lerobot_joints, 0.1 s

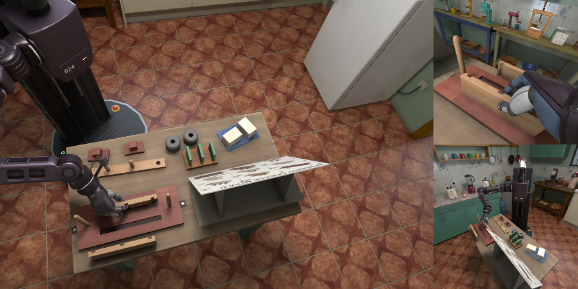R joints 82 67 -98 114 -142 51 -71, 539 -236 63, 25 40 -88, 85 -52 1, 9, tips 11 29 105, 19 51 107, 4 52 107, -8 34 56, -17 33 50. Torso joints 508. Base. Camera 850 -314 986, -20 42 -88, 79 60 11
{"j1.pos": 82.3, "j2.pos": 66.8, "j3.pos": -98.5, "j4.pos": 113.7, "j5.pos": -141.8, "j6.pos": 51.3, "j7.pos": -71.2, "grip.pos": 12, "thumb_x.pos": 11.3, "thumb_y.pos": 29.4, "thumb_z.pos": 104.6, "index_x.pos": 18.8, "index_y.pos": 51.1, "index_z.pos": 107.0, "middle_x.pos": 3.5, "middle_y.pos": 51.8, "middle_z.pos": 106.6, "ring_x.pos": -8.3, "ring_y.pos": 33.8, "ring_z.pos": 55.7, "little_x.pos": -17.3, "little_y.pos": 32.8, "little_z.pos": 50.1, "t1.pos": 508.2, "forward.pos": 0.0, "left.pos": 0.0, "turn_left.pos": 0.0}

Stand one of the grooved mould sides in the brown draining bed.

{"j1.pos": 82.2, "j2.pos": 66.8, "j3.pos": -98.5, "j4.pos": 113.6, "j5.pos": -142.0, "j6.pos": 51.2, "j7.pos": -71.0, "grip.pos": 0, "thumb_x.pos": 10.5, "thumb_y.pos": 29.6, "thumb_z.pos": 105.0, "index_x.pos": 17.8, "index_y.pos": 46.1, "index_z.pos": 106.0, "middle_x.pos": 3.5, "middle_y.pos": 47.8, "middle_z.pos": 105.6, "ring_x.pos": -8.4, "ring_y.pos": 34.0, "ring_z.pos": 56.0, "little_x.pos": -17.8, "little_y.pos": 32.8, "little_z.pos": 49.7, "t1.pos": 508.0, "forward.pos": 0.1, "left.pos": -0.1, "turn_left.pos": 0.0}
